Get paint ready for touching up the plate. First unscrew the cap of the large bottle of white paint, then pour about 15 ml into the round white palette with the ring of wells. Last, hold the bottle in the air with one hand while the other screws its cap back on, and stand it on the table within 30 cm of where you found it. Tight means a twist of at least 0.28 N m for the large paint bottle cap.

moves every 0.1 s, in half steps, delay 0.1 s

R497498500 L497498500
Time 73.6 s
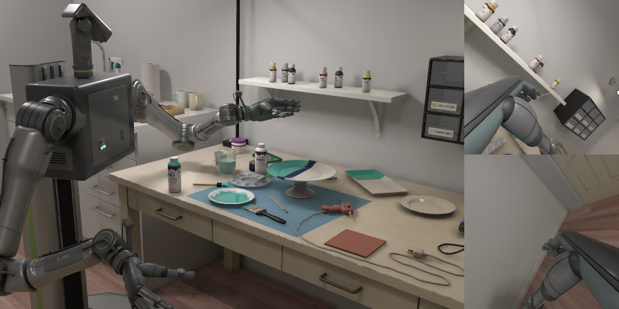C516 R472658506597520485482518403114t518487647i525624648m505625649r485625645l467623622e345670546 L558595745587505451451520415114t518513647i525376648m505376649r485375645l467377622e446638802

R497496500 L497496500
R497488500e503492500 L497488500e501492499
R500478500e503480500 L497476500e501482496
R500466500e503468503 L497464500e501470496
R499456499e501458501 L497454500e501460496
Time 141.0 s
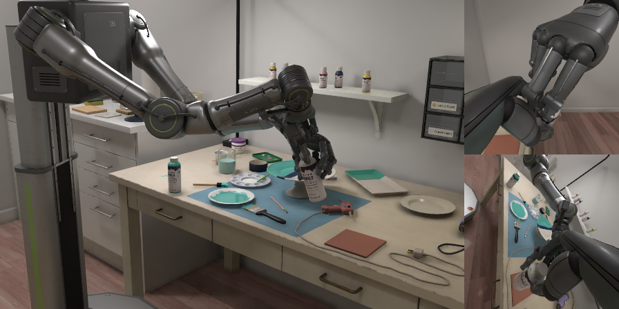C516 R551597585534594504490499599043t518525648i529587650m507585649r488548579l475546571e460567565 L557611586492574433414529543040t519477648i530421649m507419650r488449566l474450560e469590681

R499496504t500504501i500494500m500496500 L499496501501500501500
Rt500504500m500496500
Rt500505500i500495500m500496501
Rt500505500i500494500m500495500
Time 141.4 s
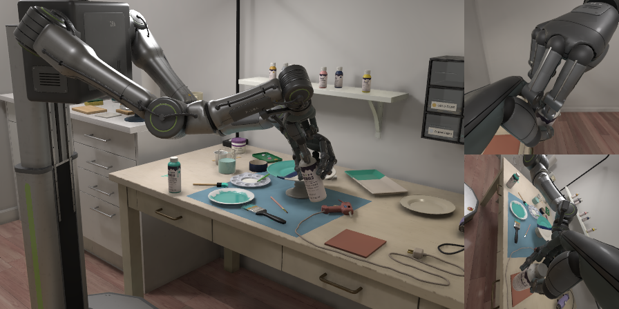C516 R551597585534594504490499599034t518529648i529581650m507581649r488548579l475546571e460567565 L558611586492574433414529543040t519477648i530421649m507419650r488449566l474450560e470590681

Ri500494500m500495500
Rt500504500i500494500m500495500
Rt500505500i500494500m500495500
Rt500501500i500494500m500500499
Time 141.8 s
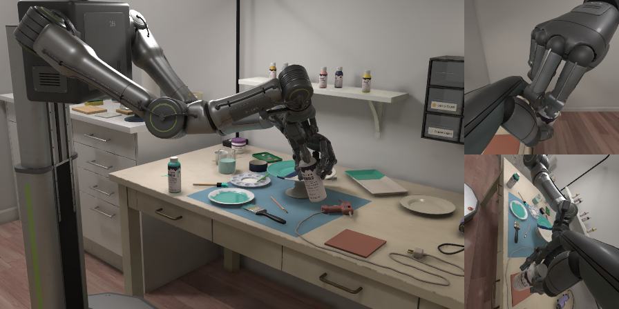C516 R551597585534594504489499599025t518533648i529574650m507577650r488548579l475546571e460567565 L558611586492574434414529543040t519477648i530421649m507419650r488449566l474450560e470589681

Ri500494499m500500499
Rt500504499i499498499m500498499
Rt501520495i498493497m500490497r500500498l500501498
Rt503532489i497487495m499485494r500500496l501500497
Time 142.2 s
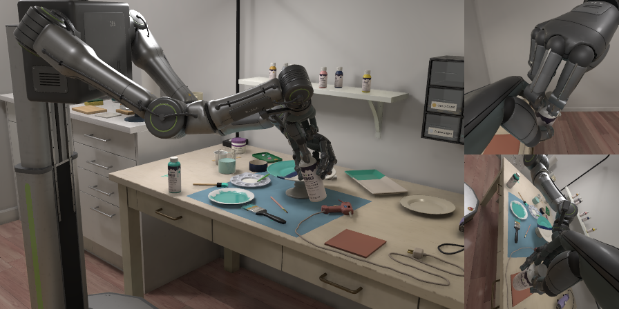C516 R551597585534594504489499599022t518534648i528571649m507576649r488548578l475546570e460567565 L558611586492574434414528543040t519477648i530421649m507419650r488449566l474450560e470589681

Rt503532489i497485495m499484494l501500497 Lt502451483
Ri497485494m499483493r500500496l501501497
Rt503531488i497484494r500500497l501501497
Rm500482493r500500497l500500497
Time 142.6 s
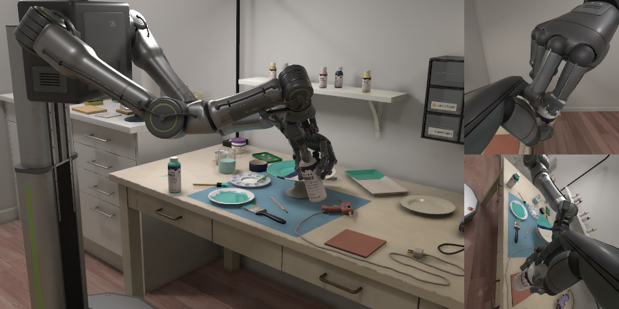C516 R551597585534594504489499599020t519536648i528570649m507576649r488548573l475547566e460567565 L558611586492574434414528543040t519477649i530421649m507419650r488449566l474450560e470589681

R497496500500504500500t503533487m500482492r500501497l500500497
R499496501507520501500i497483494r500501497l500500497
R497498503516542501500t502534486i497483493m499481491r500501497l500501497
R497498503526568502500t503535486r500501497
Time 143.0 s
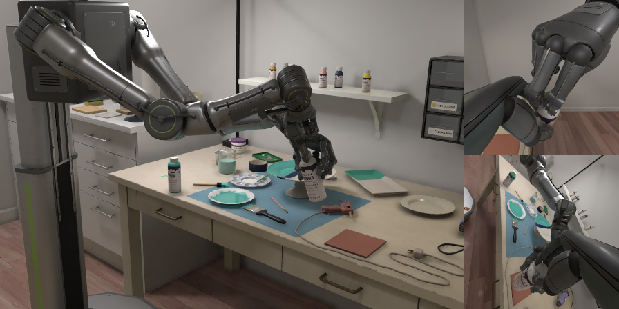C516 R551597586533594504500495600019t519536648i528571649m508576649r489549570l475547563e458570564 L558611586491574434414528543040t519477649i530421649m507419650r488449566l474450560e470589681

R497498503531588502500t503540482i497480491m499478489
R497498503534596505500m499478490r499501498l500501499
R499498504535598504500i496481492r499502499
R500498503535598504500t505540482l500501499
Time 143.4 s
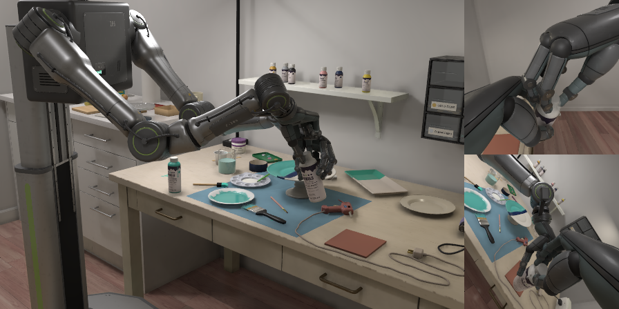C516 R551597586533594505553478582019t518536648i529569649m508576649r488550567l474549561e446585564 L557611586491574434414528543040t519477649i530421649m507419650r488449566l474450560e470589681

R500498503534598502500
R500498503533598504500
R500498503533598504500
R500498503534598505500
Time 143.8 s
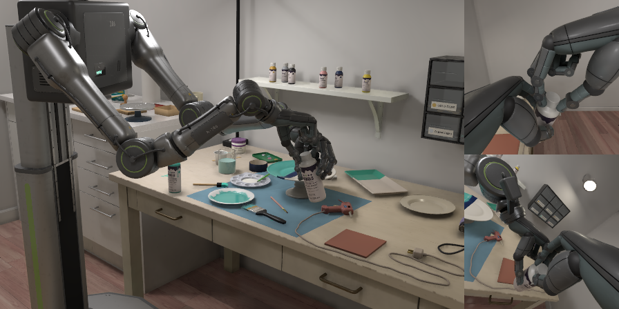C516 R551597586533594505589467532019t518536648i528570649m508576649r488551567l474549560e438597574 L557611586491575434414528543040t519477649i530421649m507419650r488449566l474450560e470589681

R501498501534600505500
R500498500534602505500
R500498500534602505500
R499498501534602505500
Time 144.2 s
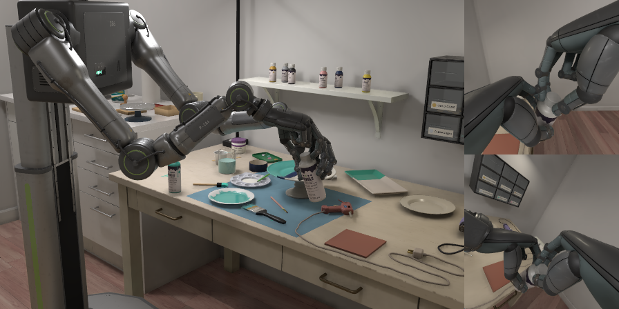C516 R552597586534594506590469468019t518536648i528570649m508576649r488551567l474549560e437600591 L557611586491575434414528543040t519477649i530421649m507419650r488449566l474450560e470589681

R499498501533596506500
R499500501527586507500
R499498501524576507500
R497500500523568505500
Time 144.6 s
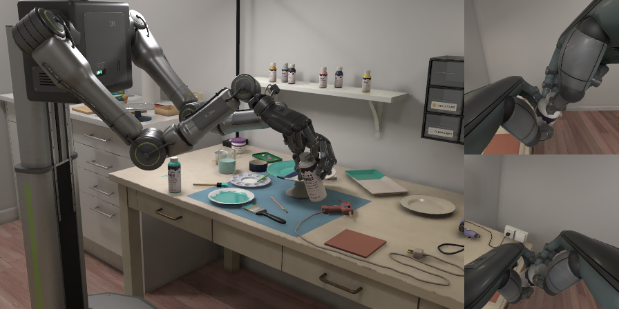C516 R552597585535594505560482422019t518536648i528570649m508576649r488551567l474549560e442596603 L558611586491575434414528543040t518477649i530421649m507419650r488449566l474450560e470589681

R497498500523566505500
R497498500523564505500
R497498500523564505500
R497498500523564505500
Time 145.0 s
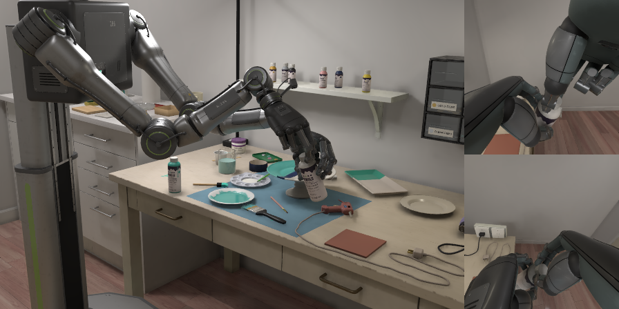C516 R552597585535594504524495403019t516536648i528569649m508577649r488551567l474549560e449588606 L558611586492575434414528543040t517478648i530421649m507419650r488449566l474450560e470589681

R497498500520552505500i497482493m498476489r500501499
R494498500513532504500
R494498500t511540482i497485494m499475487
Lt507450483
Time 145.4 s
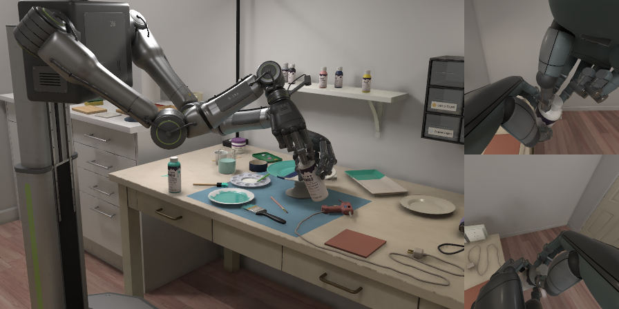C516 R552597585534594504501504400018t513537648i529567648m507577650r488552566l474549560e454582605 L558611586491575434414528543040t515478648i530422649m507419650r488449566l474450560e470589681

hold
hold
Rt507522493i498493497m497486494
Rt501500500i500501500m499500500
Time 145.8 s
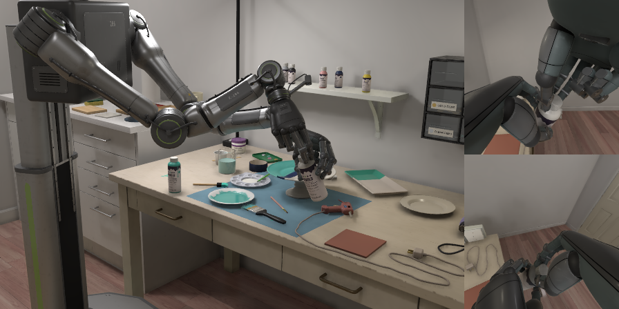C516 R552597585534594504500504400018t513536648i529567648m510578650r488552566l474549560e455582605 L557611586491575434414528543040t516478649i530422649m507419650r488449566l474450560e470589681

Rt500499500 Lt508450482i495522492
Ri500501500m500501500
Rt501501500i500501500
Rt501500500m500501500
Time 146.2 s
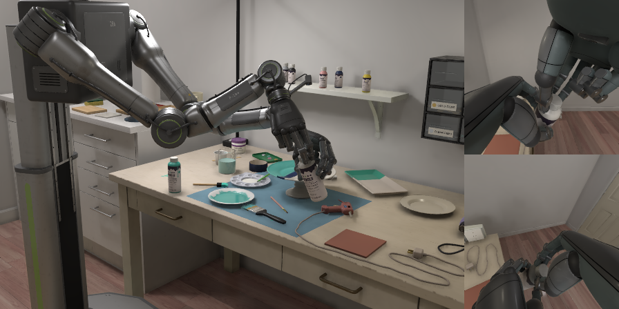C516 R552597585534594504500504400023t512534648i529569648m510580650r488552566l474549560e455582605 L557611586492575434415529543040t517478649i528422649m507420649r488449566l474450560e470590681

Rt501496500i500505500m500504500r500500501l500500501
Rt503493500i499513500m499507499r500500504l501497503
Rt503492500i500519500m498509499r500497507l501498506
Rt503494500i499516500r500497508l501499504
